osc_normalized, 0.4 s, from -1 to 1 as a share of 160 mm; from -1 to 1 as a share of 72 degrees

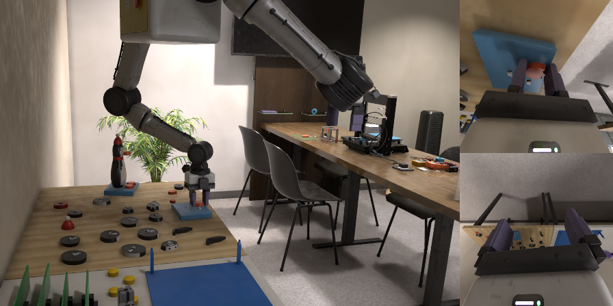R 536 -102 1134, 0 0 -100, 0 -100 0, 94. L 184 191 834, -1 -1 -100, 100 -8 -1, 34. Base. Camera -377 -1110 1323, 45 87 -22, 89 -45 4

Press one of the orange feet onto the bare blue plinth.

[0.000, 0.000, 0.000, 0.000, 0.000, 0.000, -1.00, 0.000, 0.000, 0.075, -0.001, 0.002, 0.000, -0.04, 0.000, 0.000, 0.000]
